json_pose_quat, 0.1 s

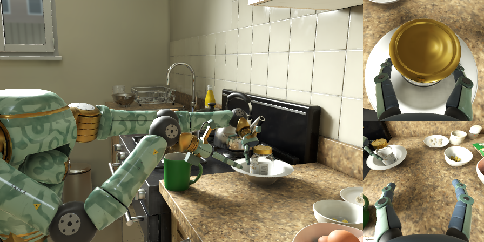R 469 197 144, 58 67 -46, 76 -65 0, 83, tips 0 -48 96, 0 48 97. L 479 489 63, 60 -45 -66, -60 -80 0, 83, tips 0 49 96, 0 -49 97. Camera 707 -498 373, -45 87 -18, 89 46 0
{"right": {"position": [0.469, 0.197, 0.144], "rotation": [0.215, -0.777, -0.358, -0.471], "gripper": 0.083, "thumb": [0.000, -0.048, 0.096], "index": [0.000, 0.048, 0.097]}, "left": {"position": [0.479, 0.489, 0.063], "rotation": [0.131, 0.863, -0.288, 0.393], "gripper": 0.083, "thumb": [0.000, 0.049, 0.096], "index": [0.000, -0.049, 0.097]}}

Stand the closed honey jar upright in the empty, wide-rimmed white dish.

{"right": {"index": [0.000, 0.047, 0.097]}, "left": {"position": [0.479, 0.489, 0.064], "thumb": [0.000, 0.049, 0.097]}}
